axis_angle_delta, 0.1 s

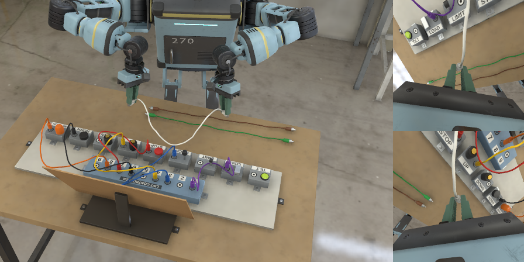R 459 -237 162, 22 -11 -97, 71 -67 24, 12. L 508 112 166, 23 10 -97, -75 -62 -24, 13. Base. Camera 1686 -51 1234, -71 4 -71, 1 100 4

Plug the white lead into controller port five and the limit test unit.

right position: 0.9 0.2 -0.1; rotation: 0.67 -0.59 -0.44 1.1; gripper: 0.0
left position: 0.5 -0.3 -0.2; rotation: -0.74 -0.52 0.43 1.2; gripper: 0.0
